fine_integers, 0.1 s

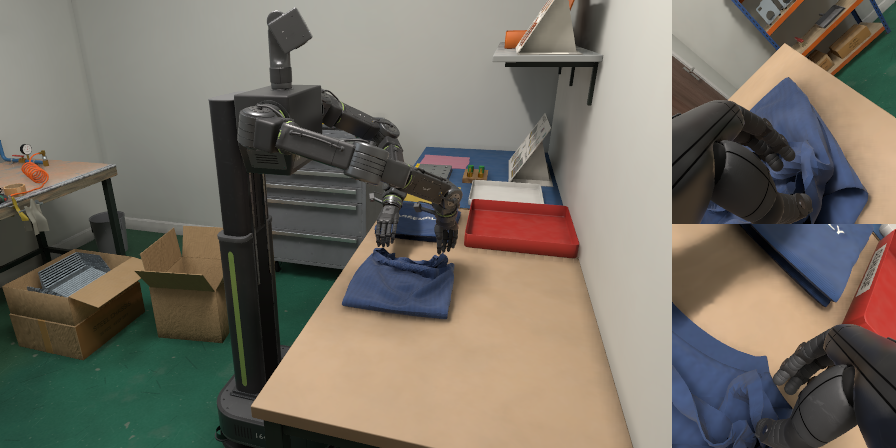R 539 16 864, 0 -25 -97, 0 97 -25, 30, tips 12 18 104, 18 61 105, 4 61 105, -11 61 102, -23 62 92. L 358 22 864, 0 -25 -97, 0 97 -25, 30, tips 12 -18 105, 18 -61 105, 3 -61 105, -11 -61 102, -23 -63 92. Base. Camera 680 -1372 1496, -30 88 -37, 95 31 -2
53855,1592,86378,-18,31129,-4013,3022,1223,1784,10431,1751,6056,10539,353,6075,10515,-1089,6096,10193,-2347,6245,9178,35769,2215,86417,38,-31169,3878,2959,1215,-1835,10476,1773,-6052,10548,297,-6056,10545,-1084,-6117,10215,-2314,-6260,9190,0,0,0

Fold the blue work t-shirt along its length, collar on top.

53846,1098,88173,-23,31278,-2964,3048,1235,1757,10433,1747,6063,10537,356,6082,10512,-1086,6102,10190,-2342,6264,9178,35784,2722,88235,29,-31312,2915,2963,1231,-1848,10477,1770,-6059,10546,300,-6064,10541,-1081,-6124,10212,-2308,-6279,9190,3,1,3
